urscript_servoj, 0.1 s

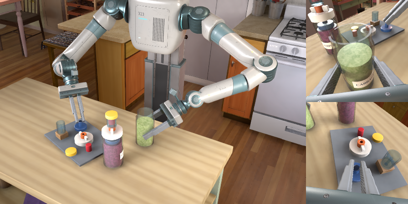R joints 33 34 -36 112 -131 68 1, 664 -116 59, 51 52 -68, 71 -71 -1, 17. L joints 62 61 -90 114 40 -13 -151, 630 179 65, 57 -67 -47, -76 -65 0, 79. Torso joints 752. Base. Camera 1688 635 887, -80 -31 -51, -38 92 3
servoj([0.5785, 0.5884, -0.6215, 1.9535, -2.2805, 1.1828, 0.0260]) # right
rq_move(222) # right
servoj([1.0808, 1.0712, -1.5697, 1.9920, 0.7065, -0.2274, -2.6360]) # left
rq_move(98) # left
set_torso([0.752])
set_base([0.000, 0.000, 0.0000])

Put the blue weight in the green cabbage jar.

servoj([0.6444, 0.5770, -0.6192, 1.9976, -2.2636, 1.2627, 0.0733]) # right
rq_move(255) # right
servoj([1.0750, 1.0693, -1.5702, 1.9860, 0.7028, -0.2213, -2.6358]) # left
rq_move(118) # left
set_base([0.000, 0.000, 0.0002])
